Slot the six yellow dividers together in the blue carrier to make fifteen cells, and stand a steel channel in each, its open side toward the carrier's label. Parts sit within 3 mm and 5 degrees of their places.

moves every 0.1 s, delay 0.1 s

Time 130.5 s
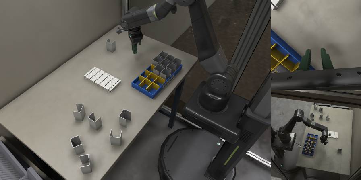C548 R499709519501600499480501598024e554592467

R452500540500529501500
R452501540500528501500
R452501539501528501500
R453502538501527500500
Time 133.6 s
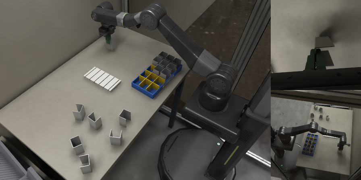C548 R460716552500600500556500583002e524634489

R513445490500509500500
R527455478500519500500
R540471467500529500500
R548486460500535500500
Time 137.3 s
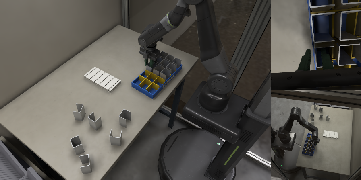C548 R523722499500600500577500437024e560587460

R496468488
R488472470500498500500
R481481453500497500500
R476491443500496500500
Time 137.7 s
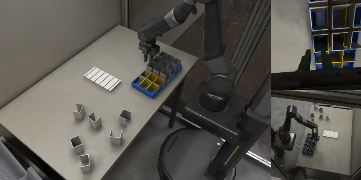C548 R520711493500600500578500437024e567583453

R475497440499496500500
R475501439499496500500
R475501439500496500500
R475501439500496500500
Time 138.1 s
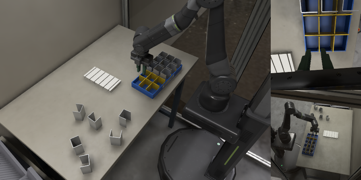C548 R510708468500600500581500442024e567582442

R475502440499497500500
R475502440499497501500
R475501440499496501500
R475502440499496500500
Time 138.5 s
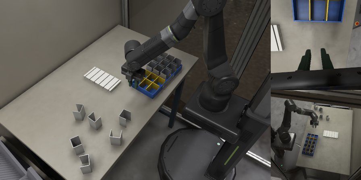C548 R498709443500600501584500446024e562583431

R476503442499496500500
R479505450499497500500
R483506460499498500500
R489508474499498500500
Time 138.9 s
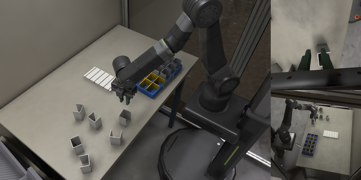C548 R488710418500600501587500451024e555588421

R494508486
R498505494
hold
hold
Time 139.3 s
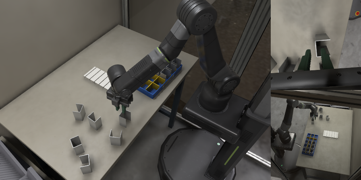C548 R484713411501600500588500452024e551590417

hold
hold
R501499501
R501499502
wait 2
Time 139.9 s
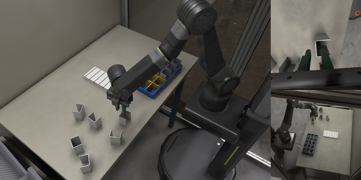C548 R485713411500600500588500452024e551590417

hold
R502506500
R502514500
R501522500
R501524501
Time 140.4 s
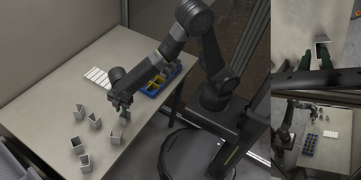C548 R485717411500600500588500452024e550591416

R501517501500500501500
R501507500500500501476
R501501500
hold
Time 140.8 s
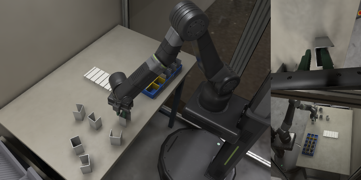C548 R485724411500600500588500453024e545595415

hold
hold
hold
hold
R501494501
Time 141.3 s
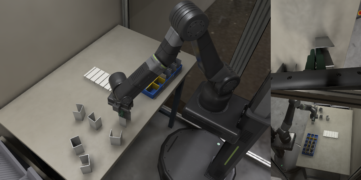C548 R485724411500600500588500453002e545595415

R501487501
R501474500
R502463501
R504452504
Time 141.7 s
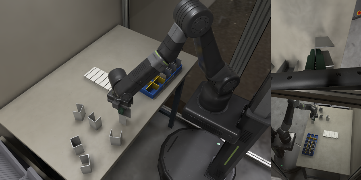C548 R485716411500600500588500453002e549592416

R509447510500501500500
R519455524500502500500
R530469538500503500500
R536484546500504499500
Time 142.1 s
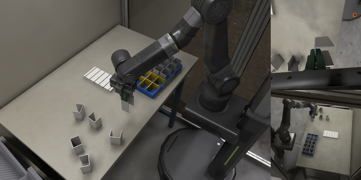C548 R490697418499600500587500451002e563584422

R538494549500505499500
R539501550501505500500
R540503550501505500500
R540503550501504500500
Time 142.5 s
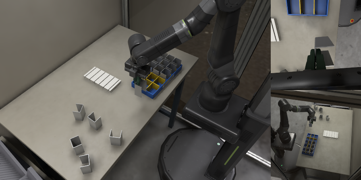C548 R507695439499600500584500445002e577578431

R539503550500504499500
R538503550500504500500
R537504548501505500500
R533506541501504499500
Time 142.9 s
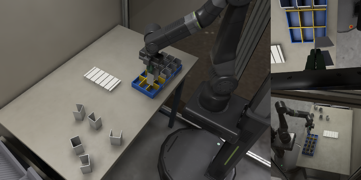C548 R523696460499600499580500440002e587576437

R526507533501503499500
R516508522
R509508512
R503505504
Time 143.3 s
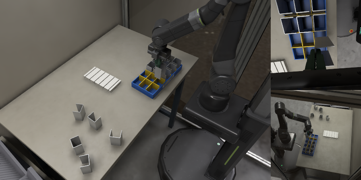C548 R533699472500600500578500437002e590575439

hold
R501500500
hold
hold
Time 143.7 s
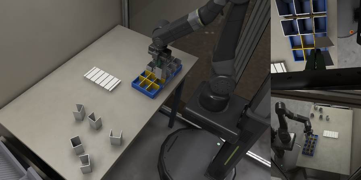C548 R533700472500600500578500437002e589576440

R500499500
R499499500
hold
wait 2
R500505499
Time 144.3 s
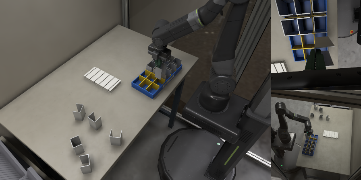C548 R533700472500600500578500437002e589576440

R500513499500501500500
R500524500
R501532500
R501533500
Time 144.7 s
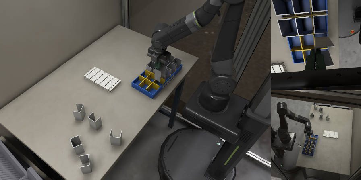C548 R533706472500600500577500436002e584577441

R501531500
R500525500
R501518500
R501510500
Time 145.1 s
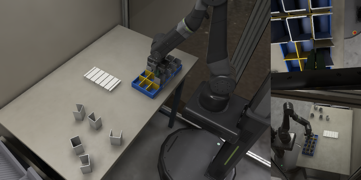C548 R533720472500600500577500436002e570581445

R501504500500500500522
hold
hold
hold
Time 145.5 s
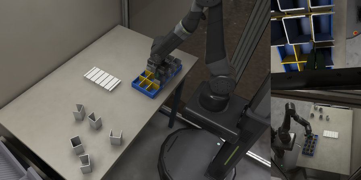C548 R533722472500600500577500436010e567582446

hold
R500494500
R500487499
R497476497500498501500
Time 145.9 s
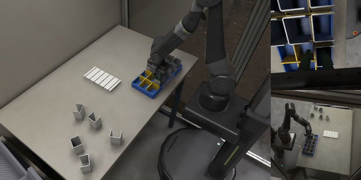C548 R533722472501600500577500436024e568581446

R492468492500494500500
R477472479500487500500
R461482466500479500500
R453492459500474500500
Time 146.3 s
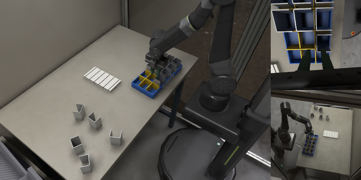C548 R528710468500600500583500444024e577578441

R451497458499473500500
R451500458499473500500
R451501458499473500500
R451502457499473500500
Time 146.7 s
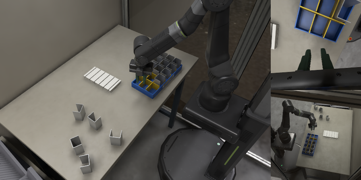C548 R507708451500600500598500480024e567581435

R451502457499473500500
R451501457500473501500
R452501458500473501500
R452501458499473501500
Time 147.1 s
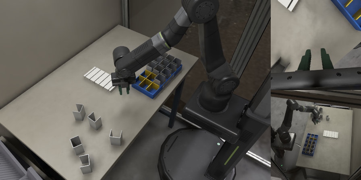C548 R486709432500600501598499519024e554587427

R452501458499473500500
R452502459499473500500
R454503460499474501500
R460504465499477501500
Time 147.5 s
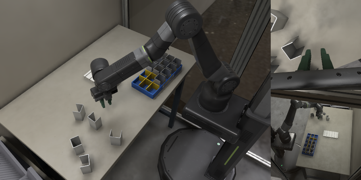C548 R465709414501600500583499556024e540598418

R468505472500482501500
R480507482500488501500
R490507490499494501500
R497504497499498500500
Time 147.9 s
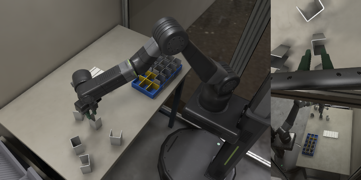C548 R450712402500600500564500577024e531608411

hold
R501499500
hold
hold
hold
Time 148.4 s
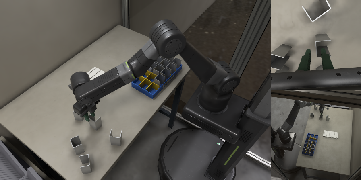C548 R449713401500600500563500578024e529609411

R502498501
R503498501
hold
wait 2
R501506500
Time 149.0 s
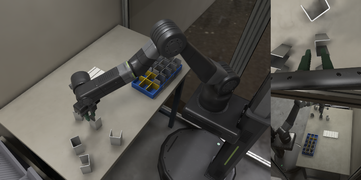C548 R449713401500600500563500578024e530609411

R501515500
R501522500
R501523500
R502517500
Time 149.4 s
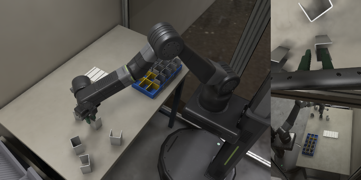C548 R449720401501600500563500578024e528611410

R502507500500499501476
hold
R501499500500500500500
hold
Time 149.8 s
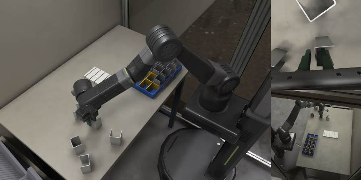C548 R449724401500600500562500578023e526613409

hold
hold
R501498501
R501494501
R501486500
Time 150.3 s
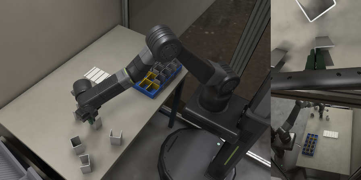C548 R449723401500600500562500578002e526613409

R502473500
R503461501
R505450505500502500500
R510445511500506500500
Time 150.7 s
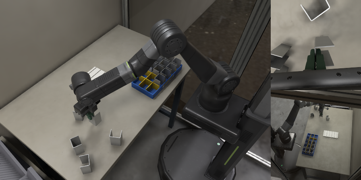C548 R450711401500600500563500578002e530609411

R523454524500514500500
R535469536500521500500
R542485544500525500500
R544495547501526500500
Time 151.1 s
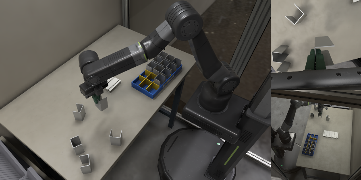C548 R460694413499600499579501561002e542596418

R545500547501527499500
R545500547500527499500
R544501547500527500500
R544501548501527500500
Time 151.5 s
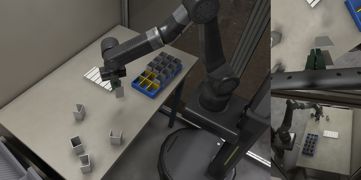C548 R479695433500600499597500526002e556586427

R545501547501527500500
R545501547500527500500
R545501547500527499500
R544501548500527499500
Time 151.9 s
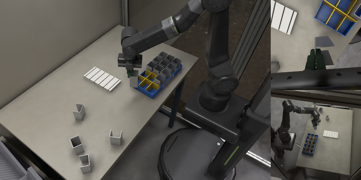C548 R498696453499600499599501485002e569581435

R543502547501526500500
R542503545501525500500
R537504539501522499500
R529505532501518499500
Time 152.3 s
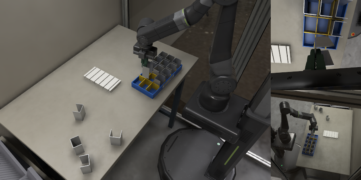C548 R516697472499600500586500449002e579578441

R519507521501512499500
R510507511500506500500
R504505504500502500500
hold
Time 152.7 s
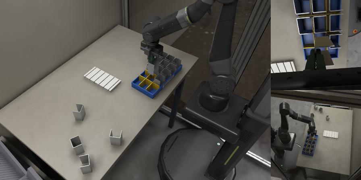C548 R524700480500600500577500437002e580577443

hold
hold
R500499500
hold
R499500500
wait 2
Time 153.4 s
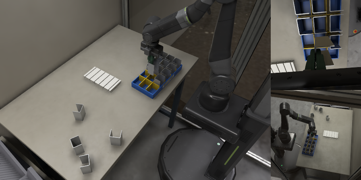C548 R523700480500600500577500437002e580578444

hold
R500505499
R500512499
R500523499
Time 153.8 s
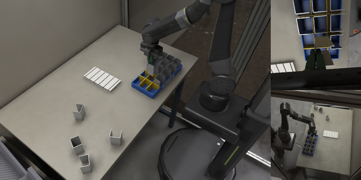C548 R523702480500600500577500437002e579578444

R501531500
R501534500
R501531500
R501524499
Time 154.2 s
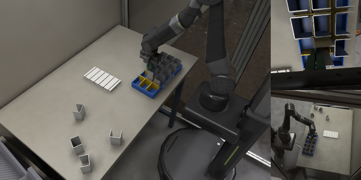C548 R523715480500600500577500437002e569581447

R501517500
R501510500
R501505500500500500522
hold
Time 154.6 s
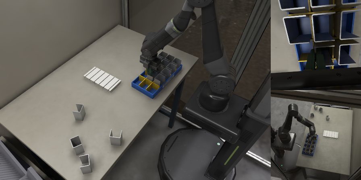C548 R523722480500600500577500437002e561585450

hold
hold
R501499499
R501494499
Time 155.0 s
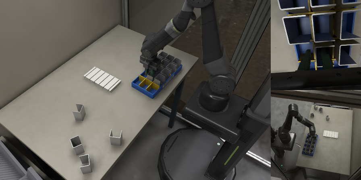C548 R523722480500600500577500437024e561585450

R501487499
R498476498
R492468494500499500500
R476472482500496500500
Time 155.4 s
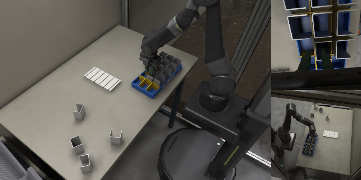C548 R522715479500600500578500437024e566583448

R460481471500493500500
R451491464500491500500
R449497463499491500500
R449500463499491500500
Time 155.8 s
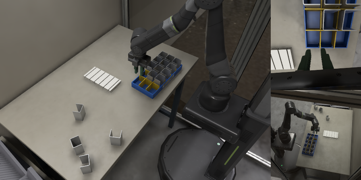C548 R505708467500600501584500445024e565582442

R448501463500491501500
R449501462500491501500
R449501462499492500500
R449501463499492500500
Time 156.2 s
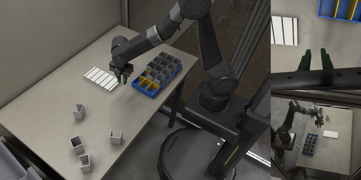C548 R483708451500600501590500457024e552588436

R449501464500491501500
R449501464500491501500
R450501463499491501500
R450501463499491501500
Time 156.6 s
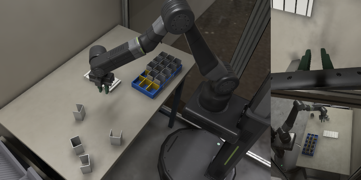C548 R460709435501600501595500469024e538598428

R452502465500492501500
R459504470500493501500
R468505476499494501500
R479506485499496501500
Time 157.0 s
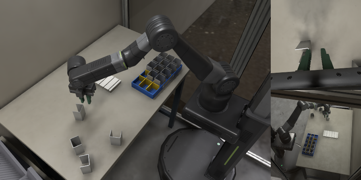C548 R440711421500600500598500480024e525611421

R489507492500498500500
R497504497
R500501499
hold
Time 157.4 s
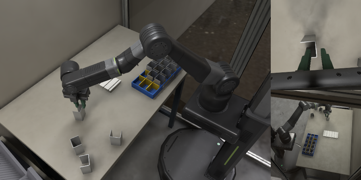C548 R436713418501600500598500483024e520617418

hold
hold
hold
R503498501
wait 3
